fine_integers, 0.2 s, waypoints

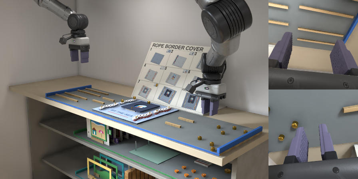R 255 -318 66, 0 0 -100, -2 100 0, 22. L 151 339 197, 0 0 -100, -2 100 0, 67. Base. Camera -747 -977 415, 67 71 -22, 72 -69 0
25544,-31793,6610,292,-31406,-15,2212,15107,33942,19725,-283,31385,-54,6688,0,0,0

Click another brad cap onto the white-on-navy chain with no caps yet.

25221,-35940,6638,286,-31380,3,2212,15069,33897,19689,-287,31411,72,6688,4,7,-7
